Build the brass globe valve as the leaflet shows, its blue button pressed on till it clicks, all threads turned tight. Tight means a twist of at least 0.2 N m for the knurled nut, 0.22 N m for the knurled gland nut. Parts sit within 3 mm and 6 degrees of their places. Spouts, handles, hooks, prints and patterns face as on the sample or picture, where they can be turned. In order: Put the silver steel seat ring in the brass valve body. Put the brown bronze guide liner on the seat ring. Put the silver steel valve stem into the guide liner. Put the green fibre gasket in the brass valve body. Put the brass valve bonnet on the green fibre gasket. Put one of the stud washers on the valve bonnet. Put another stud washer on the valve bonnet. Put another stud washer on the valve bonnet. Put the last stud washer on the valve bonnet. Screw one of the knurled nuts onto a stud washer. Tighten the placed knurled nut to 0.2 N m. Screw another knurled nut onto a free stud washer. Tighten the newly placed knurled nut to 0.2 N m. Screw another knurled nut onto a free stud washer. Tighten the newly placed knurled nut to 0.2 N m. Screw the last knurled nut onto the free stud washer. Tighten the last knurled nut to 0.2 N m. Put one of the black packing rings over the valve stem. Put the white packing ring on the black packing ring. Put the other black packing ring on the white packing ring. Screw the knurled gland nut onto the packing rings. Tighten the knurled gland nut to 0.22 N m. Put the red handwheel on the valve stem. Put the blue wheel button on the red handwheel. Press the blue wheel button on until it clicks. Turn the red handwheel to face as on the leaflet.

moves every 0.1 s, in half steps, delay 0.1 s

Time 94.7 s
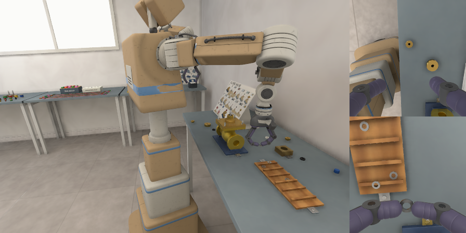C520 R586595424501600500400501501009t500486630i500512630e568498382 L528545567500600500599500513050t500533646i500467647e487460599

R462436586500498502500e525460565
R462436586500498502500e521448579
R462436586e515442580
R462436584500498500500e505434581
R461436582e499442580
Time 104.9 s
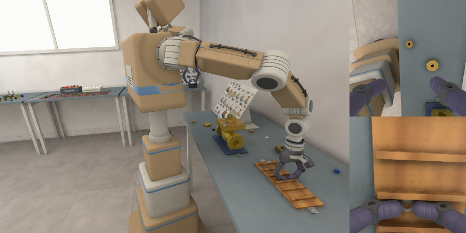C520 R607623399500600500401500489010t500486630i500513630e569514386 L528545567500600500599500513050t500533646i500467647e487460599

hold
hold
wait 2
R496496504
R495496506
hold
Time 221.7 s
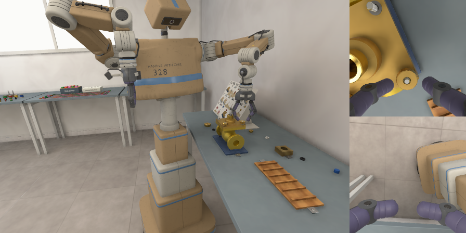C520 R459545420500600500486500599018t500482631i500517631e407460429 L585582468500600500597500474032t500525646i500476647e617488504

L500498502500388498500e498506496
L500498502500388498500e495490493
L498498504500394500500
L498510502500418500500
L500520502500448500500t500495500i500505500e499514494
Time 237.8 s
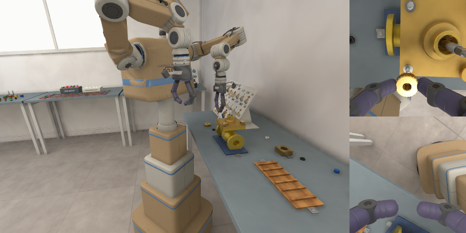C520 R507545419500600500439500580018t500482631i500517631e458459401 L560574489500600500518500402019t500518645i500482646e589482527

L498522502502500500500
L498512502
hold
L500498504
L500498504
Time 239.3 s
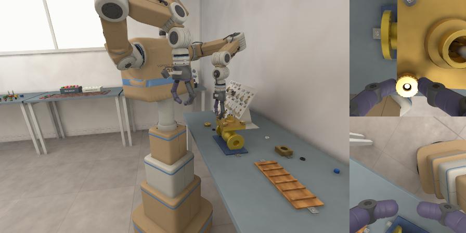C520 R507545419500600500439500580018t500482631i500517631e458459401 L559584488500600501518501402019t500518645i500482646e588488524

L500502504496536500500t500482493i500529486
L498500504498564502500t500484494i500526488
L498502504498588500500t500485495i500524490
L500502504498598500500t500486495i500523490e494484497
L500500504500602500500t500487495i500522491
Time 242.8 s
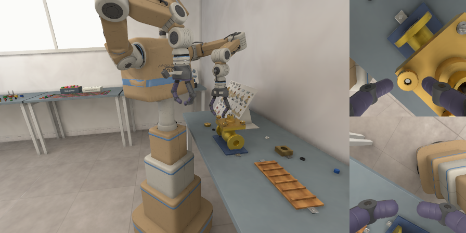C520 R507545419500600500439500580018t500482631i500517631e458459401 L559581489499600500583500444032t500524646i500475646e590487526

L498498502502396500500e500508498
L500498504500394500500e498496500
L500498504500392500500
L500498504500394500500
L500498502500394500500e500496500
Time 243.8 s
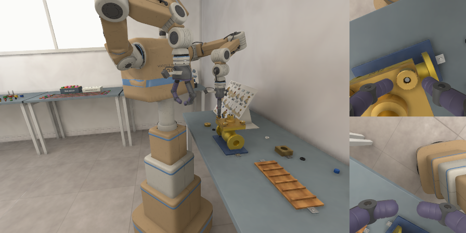C520 R507545419500600500439500580018t500482631i500517631e458459401 L559581489500600500511500599032t500524646i500475646e590487526

L500510504500422500500
L500520504500446500500t500495500i500504500
L500516502500474500500
L498508502500494500500t500495500
L498500502500516500500i500504500
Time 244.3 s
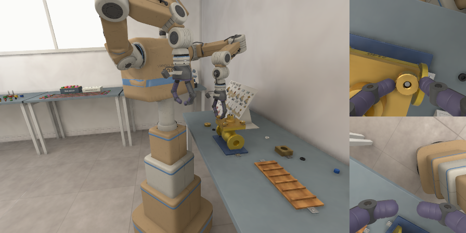C520 R507545419500600500439500580018t500482631i500517631e458459401 L560584489500600500461500592025t500520646i500478646e590491525

L498498502498538500500t500496499i500505499
L500498502498568500500t500488495i500516494e498486500
L500498504500594500500t500481492i500525489
L500498504500606500500t500484493i500522491
L500498502500610500500
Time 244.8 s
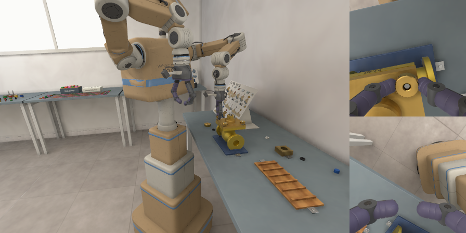C520 R507545419500600500439500580018t500482631i500517631e458459401 L559584489500600500505500600020t500518645i500481646e589489525

L500498502500612500500t500486495i500521492e492480495
L500496504500612500500
L500496504500610500500i500520492
L500498504500610500500t500487495i500519493e494484497
L500498504498608500500t500488495i500518493
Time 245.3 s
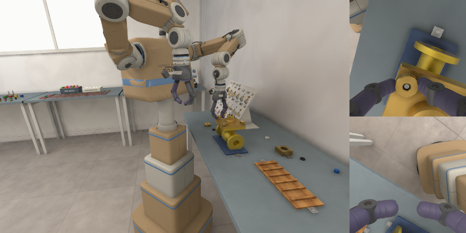C520 R507545419500600500439500580018t500482631i500517631e458459401 L559584489500600500587500549020t500518646i500481646e587484524

L498498504498608500500t500489496i500517494e492480497
L500498504500608500500
L500498504500612500500i500516494
L500498504500612500500t500489496
L499498506500610500500e485480492
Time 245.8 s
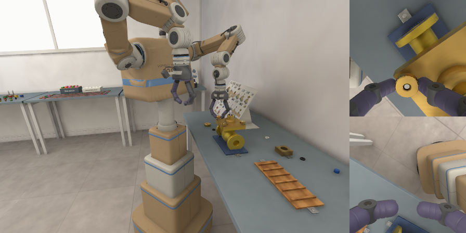C520 R507545419500600500439500580018t500482631i500517631e458459401 L559584488500600500588500453020t500518646i500481646e585480523

L499498506500608500500i500515495
L499498506500610500500t500490496
L499498506498610500500
L499498506498612500500e498496500
L500498504500612500500
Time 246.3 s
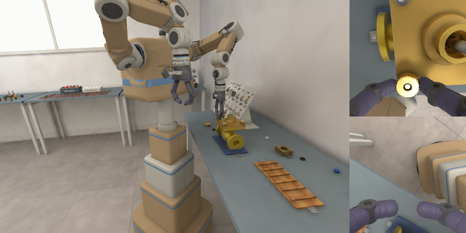C520 R507545419500600500439500580018t500482631i500517631e458459401 L559585489499600500499500400021t500519646i500482646e582475521

L502498504500610500500
L502498504498608500500i500513495e504502502
L500498504498610500500
L502498504500608500500e504508500
L502498504500608500500
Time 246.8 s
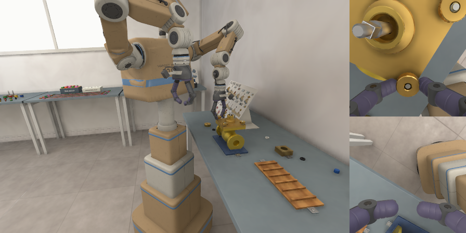C520 R507545419500600500439500580018t500482631i500517631e458459401 L559585489499600500415499448021t500519646i500482646e581474521

L500498504498610500500e500500500
L500498504498604500500e504506500
L500498504500566500500
L502498504500524500500
Lt500488496i500515495
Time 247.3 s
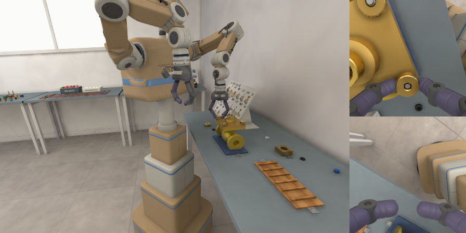C520 R507545419500600500439500580018t500482631i500517631e458459401 L559585489499600500403499523021t500519646i500481646e582475521

hold
L500496504t500490497i500512496
L500492504t500497499i500504499
L502488504500496500500t500501500i500499500
L502480504500482500500t500503500i500497500
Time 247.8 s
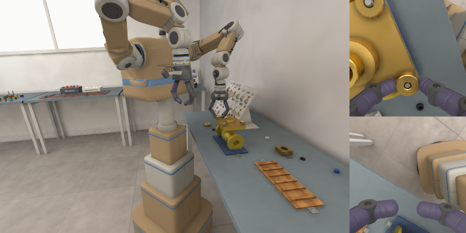C520 R507545419500600500439500580018t500482631i500517631e458459401 L559584489499600500403499524022t500520646i500481646e581475521

L500476502500464500500t500503500i500496500
L498484502500436500500i500498500
L498492502500408500500t500503500i500498500
L500498502500396500500
L500498502500396500500i500498501
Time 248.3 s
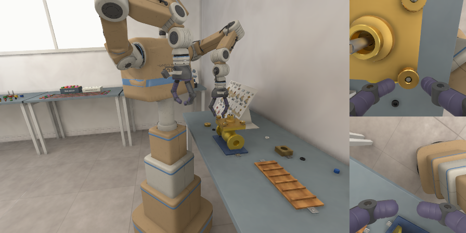C520 R507545419500600500439500580018t500482631i500517631e458459401 L559581489499600500405499469030t500524646i500477646e583474523

L498498504500396500500
L498498504500394500500i500499500
L500498504502392500500e504512500
L500498502502394500500
L500498502500394500500
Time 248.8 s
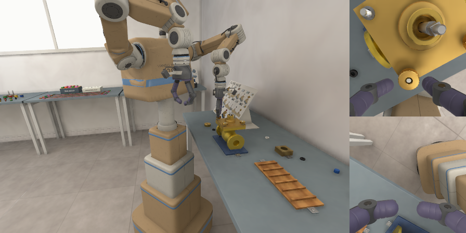C520 R507545419500600500439500580018t500482631i500517631e458459401 L559581489499600500462500408032t500525646i500476647e586479524

L500498504500394500500
L498498504500394500500
L498498504500392500500
L500498502502394500500
L500498504502396500500e504516500
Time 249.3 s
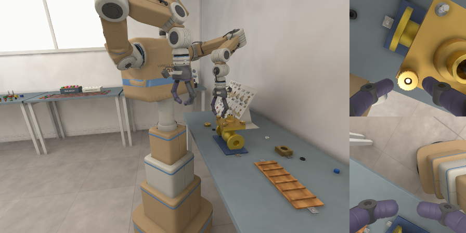C520 R507545419500600500439500580018t500482631i500517631e458459401 L559581489499600499564500423032t500525646i500476646e589484526

L500498502500396500500
L498498504500394500500
L500498504502394500500e500512498
L500498504502392500500e498500498
L500498502500392500500e496494498
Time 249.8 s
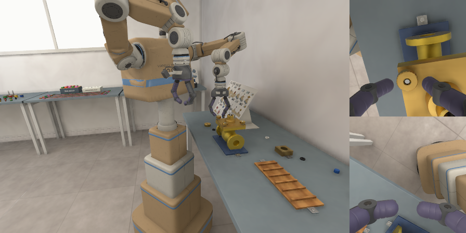C520 R507545419500600500439500580018t500482631i500517631e458459401 L559581489499600500600501508032t500525646i500476646e590487526

L498498502500394500500
L498498502500394500500e502506500
L500498504500392500500e496496498
L500496504500394500500
L500498504500394500500
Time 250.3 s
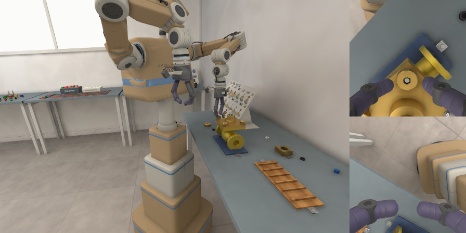C520 R507545419500600500439500580018t500482631i500517631e458459401 L559581489500600500549500587032t500525646i500476646e590487526

L500498502500392500500e502510500
L500500502500398500500e500494500
L500510504500422500500
L498520504500446500500t500495500i500504500
L500516504500474500500
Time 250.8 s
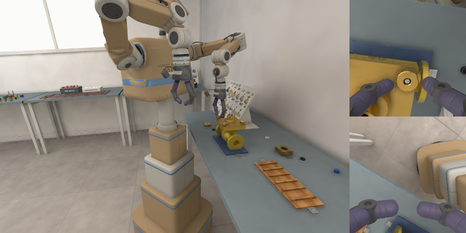C520 R507545419500600500439500580018t500482631i500517631e458459401 L559583489500600500467500595032t500525646i500476646e590488526

L500506502500494500500t500495500i500504500
L500500502500516500500t500497499i500503499
L498500504500536500500t500491497i500513496
L498498504500568500500t500484494i500522491e496486498
L500498502498594500500t500484493i500524490
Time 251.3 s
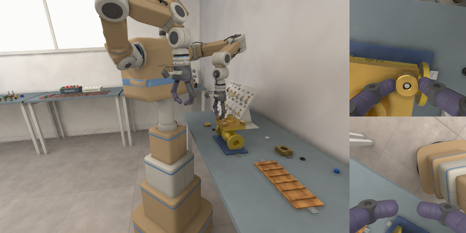C520 R507545419500600500439500580018t500482631i500517631e458459401 L559585489500600500479500598021t500518646i500480646e590490525

L500498502498606500500t500485494
L498498504500608500500t500486495i500521492e492478495
L498498504500608500500t500487495i500520492
L498496504500612500500t500488495i500519493
L498498504500610500500t500489496i500518494
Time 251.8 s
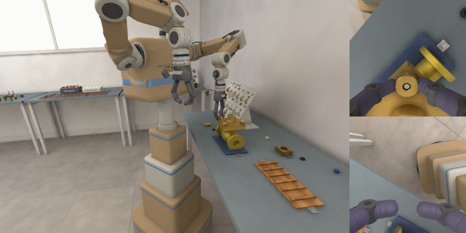C520 R507545418500600500439500580018t500482631i500517631e458459401 L559585489500600500568500573020t500518645i500481646e588485524

L500498504500610500500i500517494e489482493
L500498504500612500500
L499498506500610500500t500490496i500516494
L499498506500608500500
L499498506500610500500t500490497e489482495
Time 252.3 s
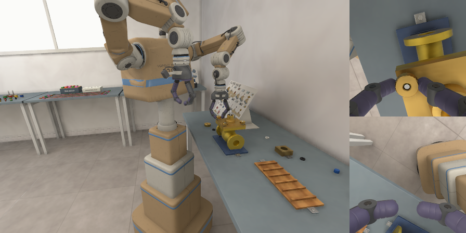C520 R507545418500600500439500580018t500482631i500517631e458459401 L559585488500600500600500492021t500518646i500481646e585481523

L499498506500610500500
L499498506500612500500t500490496
L501498506498610500500i500515495e490482497
L501498506498608500500
L501498506500608500500e494492497
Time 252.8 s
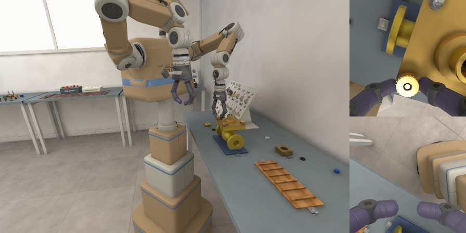C520 R507545419500600500439500580018t500482631i500517631e458459401 L559585488499600499538500407021t500519646i500481646e582476521

L502498504500612500500
L502498504500612500500e498500498
L502498504498610500500e506508503
L502498504498608500500
L502498504498612500500e500502500
